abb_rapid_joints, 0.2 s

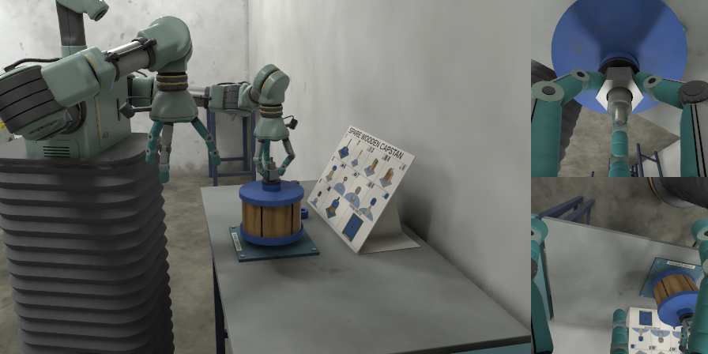R joints 116 63 -90 119 -116 131 100, 384 -320 327, 0 0 -100, 0 100 0, 142, tips 0 -82 147, 71 41 147, -71 41 147. L joints 82 12 -68 83 133 -139 -66, 537 31 213, 0 0 -100, 99 -12 0, 34, tips 0 25 146, 22 -13 146, -22 -12 146. Torso joints 381. Base. Camera 678 -1242 599, -12 95 -30, 99 12 0
T_ROB_R: MoveAbsJ [115.8,63.3,-90.3,118.5,-116.3,131.0,100.3], vmax, fine, tool0;
T_ROB_R: g_MoveTo 142.1;
T_ROB_R: Set_thumb [0.0,-81.8,146.7];
T_ROB_R: Set_index [70.7,40.8,146.7];
T_ROB_R: Set_middle [-70.7,40.8,146.7];
T_ROB_L: MoveAbsJ [82.4,12.0,-68.2,82.6,132.8,-139.5,-66.1], vmax, fine, tool0;
T_ROB_L: g_MoveTo 34.3;
T_ROB_L: Set_thumb [0.0,25.1,146.2];
T_ROB_L: Set_index [21.6,-12.6,145.8];
T_ROB_L: Set_middle [-22.3,-12.3,145.8];
Set_torso [380.6];
Set_base [0.0,0.0,0.0];

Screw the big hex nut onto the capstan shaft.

T_ROB_R: MoveAbsJ [115.9,63.2,-90.3,118.5,-116.3,131.1,100.3], vmax, fine, tool0;
T_ROB_L: MoveAbsJ [81.6,11.6,-66.5,82.6,133.8,-142.3,-97.5], vmax, fine, tool0;
T_ROB_L: g_MoveTo 19.6;
T_ROB_L: Set_thumb [0.0,0.5,134.7];
T_ROB_L: Set_index [-7.4,5.2,126.8];
T_ROB_L: Set_middle [7.2,3.9,126.7];
Set_base [0.0,0.2,0.0];
